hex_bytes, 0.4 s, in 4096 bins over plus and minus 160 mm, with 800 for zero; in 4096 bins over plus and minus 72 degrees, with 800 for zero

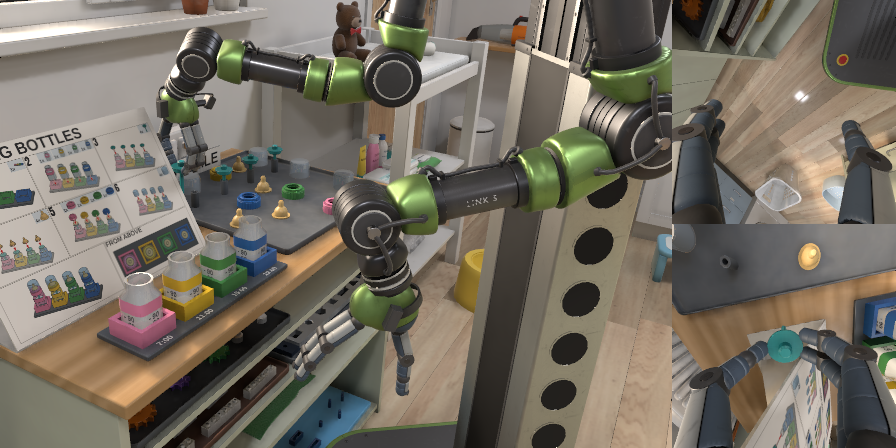R -288 437 1227, 0 100 1, 79 0 -61, 33, tips 0 -25 144, 12 25 146, -12 25 146. L 50 545 711, -30 95 -5, 94 30 16, 126, tips 0 75 145, 12 -74 147, -12 -74 147. Base. Camera 592, 2 41 91, 100 -5 0

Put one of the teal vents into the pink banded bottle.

47EAFB751800800800DA9800800800800800800800800800800800800800800800000800800800800800800800800800800800800
